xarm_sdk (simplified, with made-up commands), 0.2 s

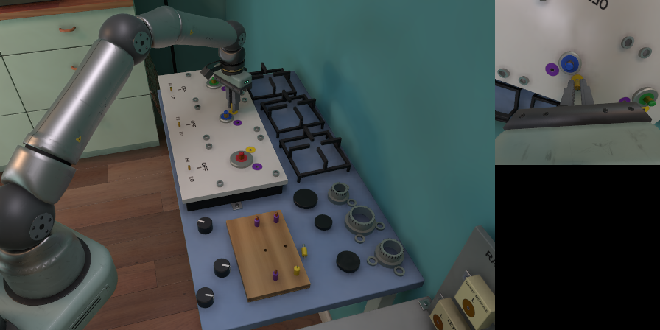R 715 -34 84, 0 0 -100, 29 96 0, 11. Base. Camera -192 -582 854, 63 35 -69, 48 -88 0
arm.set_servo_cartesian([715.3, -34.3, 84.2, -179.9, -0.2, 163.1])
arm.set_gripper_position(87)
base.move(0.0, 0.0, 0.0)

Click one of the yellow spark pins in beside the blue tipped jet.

arm.set_servo_cartesian([714.9, -34.3, 69.9, -179.9, -0.3, 163.1])
arm.set_gripper_position(0)
